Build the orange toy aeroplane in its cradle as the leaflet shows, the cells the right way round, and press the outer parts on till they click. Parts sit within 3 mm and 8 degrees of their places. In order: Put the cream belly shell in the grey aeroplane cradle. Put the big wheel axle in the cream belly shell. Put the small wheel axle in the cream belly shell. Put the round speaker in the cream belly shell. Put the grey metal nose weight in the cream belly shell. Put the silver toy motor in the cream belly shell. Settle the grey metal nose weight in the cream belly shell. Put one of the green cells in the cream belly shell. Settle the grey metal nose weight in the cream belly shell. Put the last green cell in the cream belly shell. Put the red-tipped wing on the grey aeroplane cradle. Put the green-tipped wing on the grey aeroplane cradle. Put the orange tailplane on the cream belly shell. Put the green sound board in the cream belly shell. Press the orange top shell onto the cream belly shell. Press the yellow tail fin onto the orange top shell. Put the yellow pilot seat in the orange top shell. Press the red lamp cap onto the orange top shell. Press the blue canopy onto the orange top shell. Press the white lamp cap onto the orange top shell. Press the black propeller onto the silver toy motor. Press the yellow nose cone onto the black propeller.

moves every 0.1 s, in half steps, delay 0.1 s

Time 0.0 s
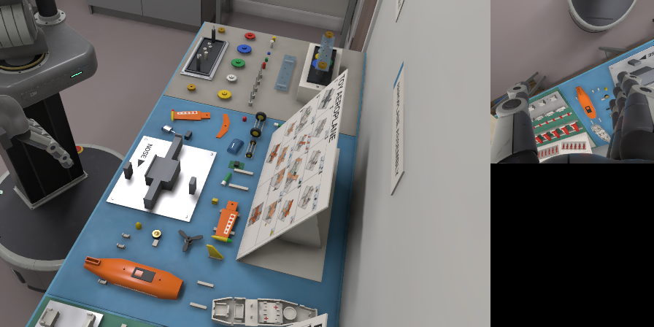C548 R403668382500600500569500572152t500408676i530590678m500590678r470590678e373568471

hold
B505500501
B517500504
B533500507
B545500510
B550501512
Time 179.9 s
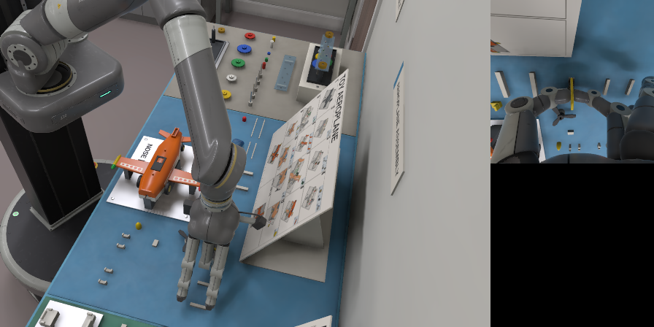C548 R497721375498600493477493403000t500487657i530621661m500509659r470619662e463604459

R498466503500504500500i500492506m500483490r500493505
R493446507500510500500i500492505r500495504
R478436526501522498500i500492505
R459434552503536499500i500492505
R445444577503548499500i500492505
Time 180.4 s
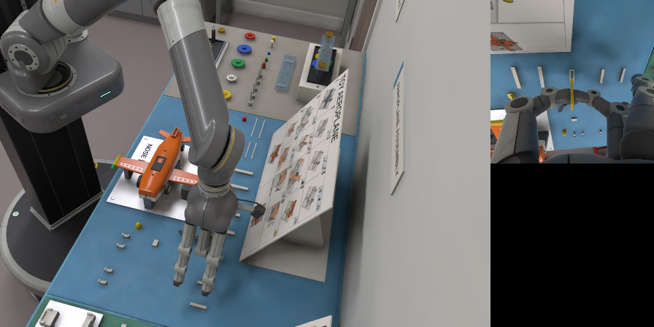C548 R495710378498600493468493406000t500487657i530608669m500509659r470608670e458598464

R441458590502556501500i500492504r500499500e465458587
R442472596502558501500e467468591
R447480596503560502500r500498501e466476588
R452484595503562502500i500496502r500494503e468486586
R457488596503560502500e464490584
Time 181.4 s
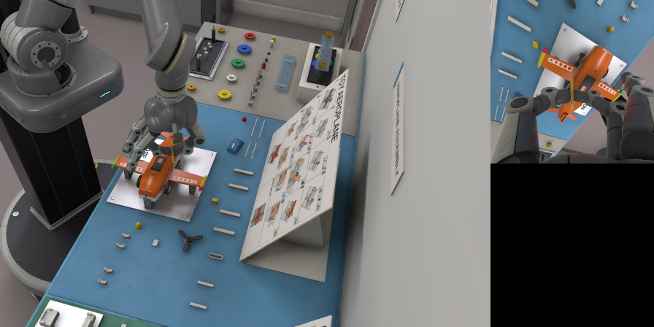C548 R469696429496600499401495485000t500487657i530595676m500509659r470599675e437586512

R494506597499544504500r500497501
R502510580501534503500
R505512554503522502500
R505512529502510501500
R504508512502504501500
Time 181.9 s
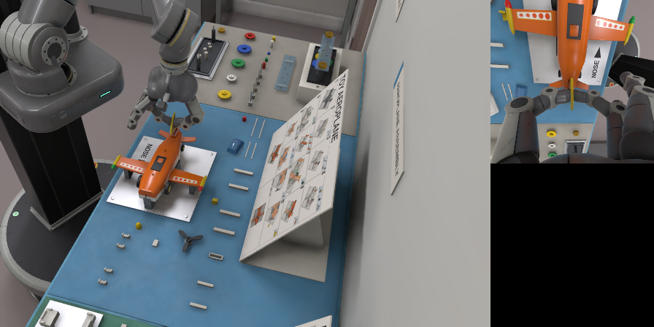C548 R468698453494600501403493522000t500487657i530594676m500509659r470595676e430596535

hold
hold
hold
R500504500499502494500
R501506498499504490500
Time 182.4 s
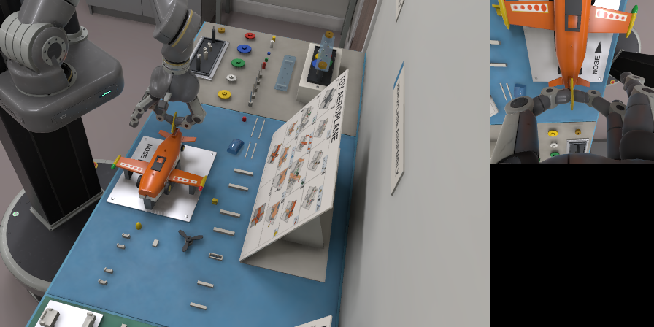C548 R468699454493600502403493524000t500487657i530594676m500509659r470594676e430597536

R500506500
R500506500499500497500
R500508500498500499500
R500508500
R500510500
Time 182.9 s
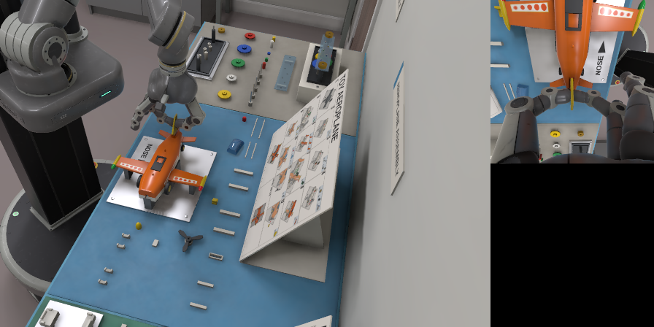C548 R469701454498600501403498526000t500487657i530594676m500509659r470594676e430598537

R500510500
hold
hold
R498506499
hold
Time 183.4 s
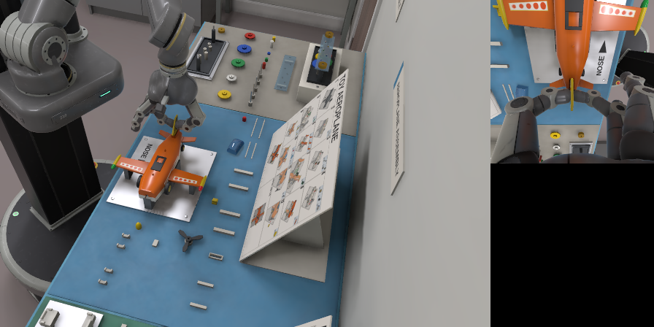C548 R469702454498600501403498526000t500488656i530594676m500509659r470594676e430599537

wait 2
R498502499
R498496499
R498490499
R500486500
R500488500
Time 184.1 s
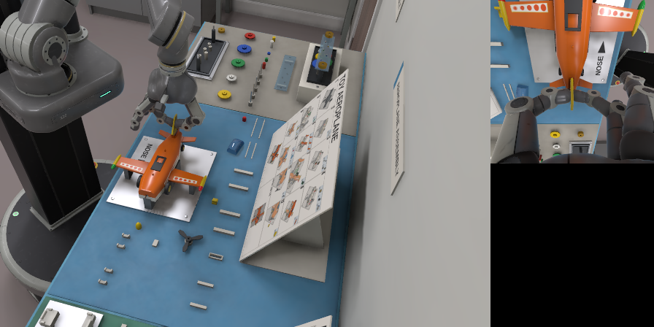C548 R469700454498600501403498526000t500488657i530594676m500509659r470594676e429598537

R500492500
hold
hold
hold
R500502500506500499500
R500504500510500499500
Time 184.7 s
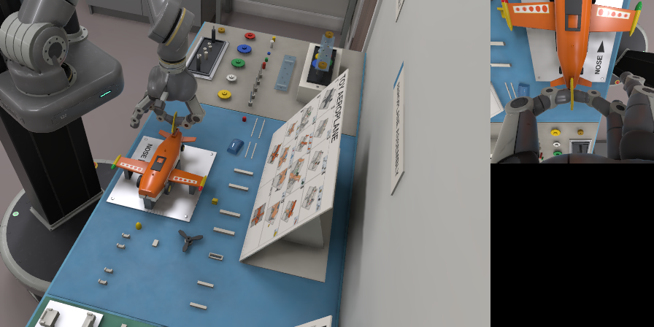C548 R469699454498600501403498526000t500488657i530594676m500509659r470594676e429597536

R500506500
R500506500503500499500
R499506502
R500508500
R500510500
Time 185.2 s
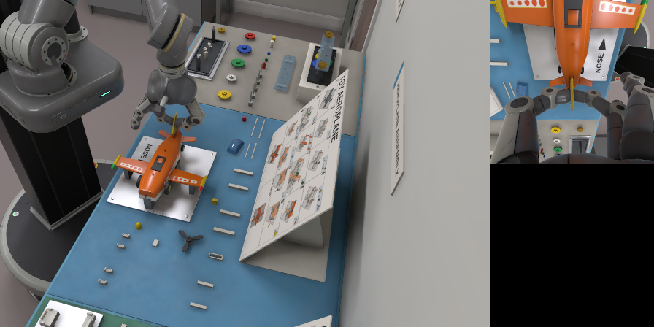C548 R469700455499600506403497526000t500488657i530594676m500509659r470594676e430596534

R500510500
hold
hold
R498502499
hold
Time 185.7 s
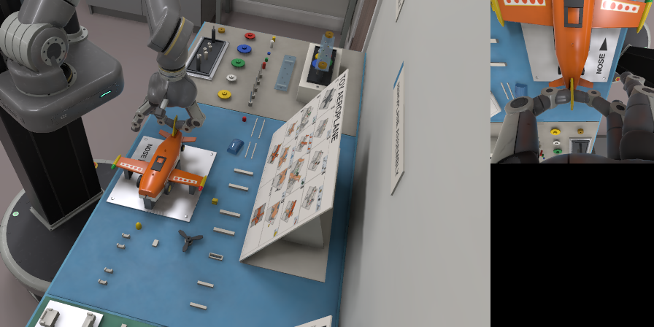C548 R469702455499600506403497526000t500488657i530594676m500509659r470594676e431596534

hold
hold
R498504499t500512493i500501500m500479487r500501500
R498508499t500517489m500472479
R499512497t500518489m500471479
R499514497e505500496
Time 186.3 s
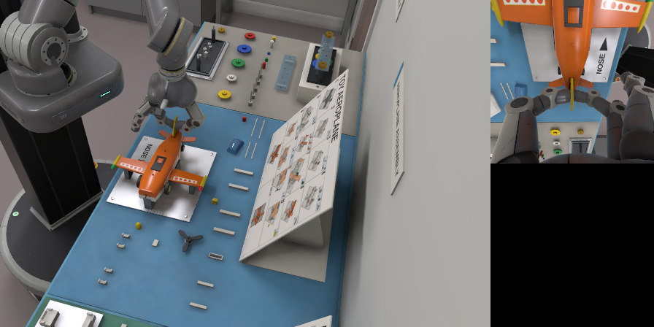C548 R469703455499600506403497526000t500488657i530595676m500509659r470595676e431597534

R498514499i500499500m500471479r500499500e503500495
R499516497e507502497
hold
R498514496
R498510496
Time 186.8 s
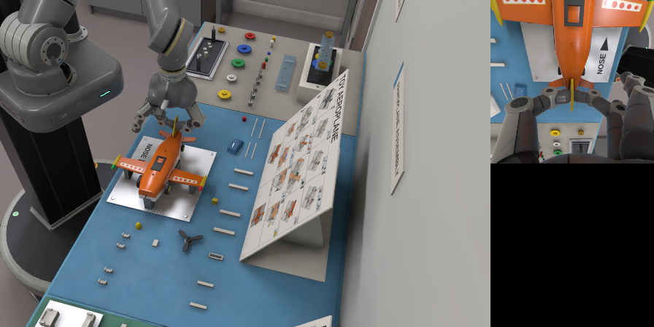C548 R469703455499600505403497526000t500488656i530594676m500509658r470594676e431596534

R498506496
R498502496
R498500496
R499500497
R499500497
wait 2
Rt500509494m500483490
Rt500499500m500499500
Rt500498500m500501500
Rt500497500m500503500
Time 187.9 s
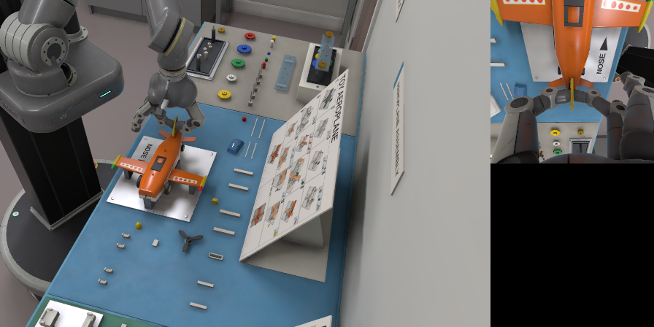C548 R469703455498600506403497526000t500487657i530594676m500509659r470594676e431596534

Rt500497500m500503500
R498500499t500495500i500509496m500506500r500509496
Rt500495500i500517491m500506500r500519490
Rt500497500i500517491r500520489
Rt500499501i500516489r500517488
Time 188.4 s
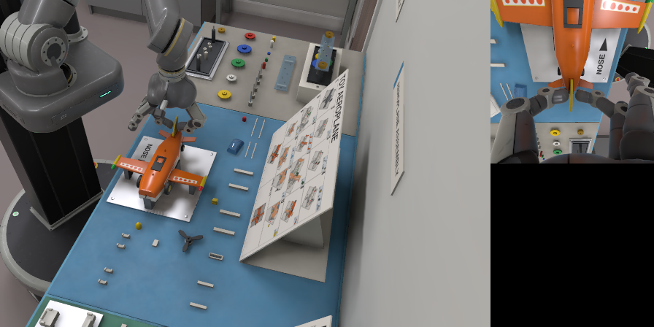C548 R469703455499600506403497526012t500481657i530608669m500516659r470610668e431596533

Ri500515489m500500501r500513490
Ri500512491r500510492
hold
R500492500i500503497
R500476500
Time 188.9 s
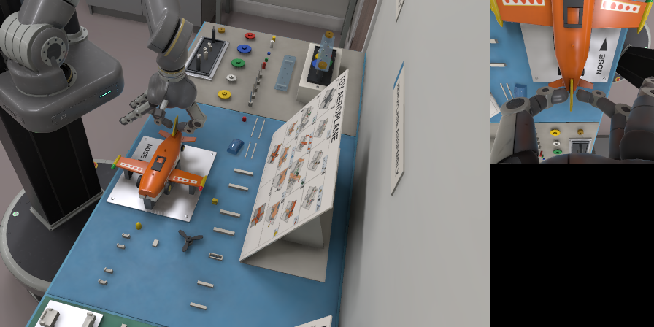C548 R469702455498600506403497526013t500481658i530623659m500517660r470624657e431596533

R501464498500494500500
R501460496501486498500i500504496
R506464487502466497500
R513472477502438497500r500500499
R519480464502418494500e476430413
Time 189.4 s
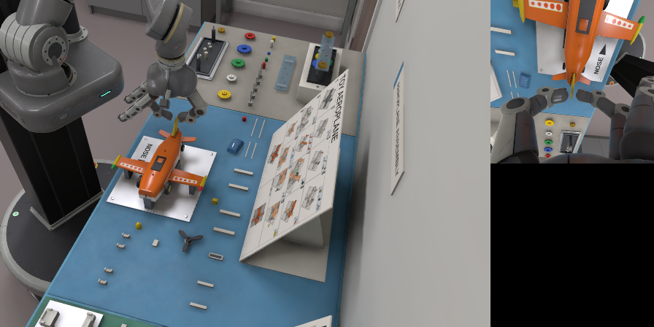C548 R470693453499600506400499506013t500481658i530622660m500517660r470624657e426590530

R521488461503410492500r500501499e474430397
R522492459503408492500r500505496
R521496461503406492500r500505496
R520498463502406489500r500503497
R520498463502406489500
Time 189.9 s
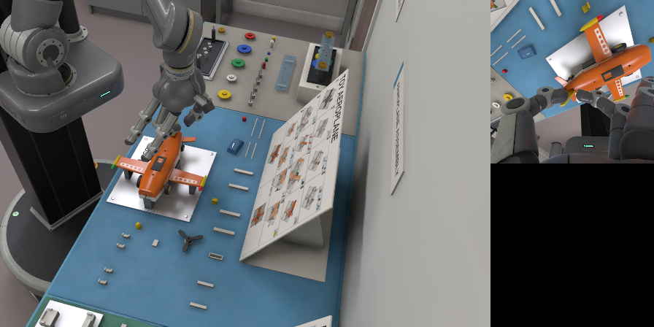C548 R476691441500600509440507420013t500481658i530622660m500517660r470625657e419572498

R520500465502408489500
R519502467502410489500r500503498
R516504468502410487500e512500460
R516504468502410487500r500502498
R518506469500412488500
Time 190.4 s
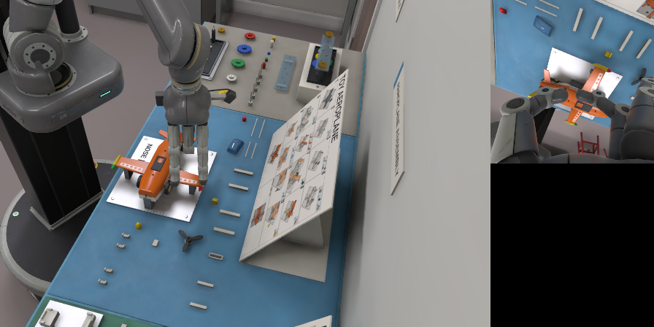C548 R481691432501599512525511404013t500481658i530622660m500517660r470625657e421571484

R518508469500412488500
R517510470502410487500
R517510470500410486500
R518510469500412486500e520510473
R517512470500412486500e523512472
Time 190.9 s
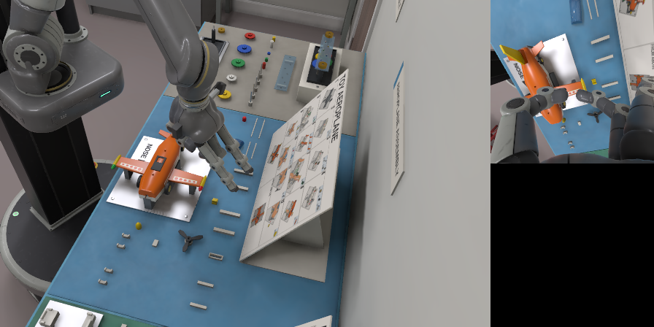C548 R486694424502599514586505450013t500481658i530622660m500517660r470625657e426572476

R517516470500412486500e521512468
R518518469500410486500e519512464
R518520469499408483500e518514462
R519524472499406483500
R517530473499406483500
